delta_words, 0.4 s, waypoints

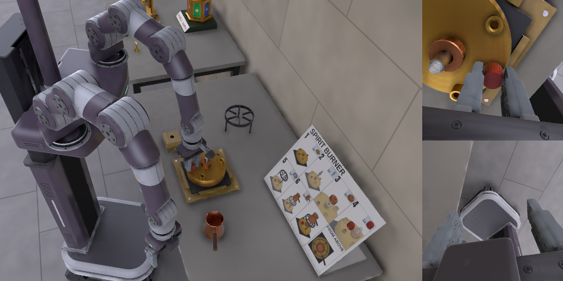R -87 1084 532, 0 100 0, -67 0 -75, 86. L -19 1137 902, 0 100 0, -80 0 -60, 26. Base. Camera 1222, 3 74 67, 100 -5 0

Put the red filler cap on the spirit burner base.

R right 1 tipaway 0 L right 0 cw 6 close 26 B500500500
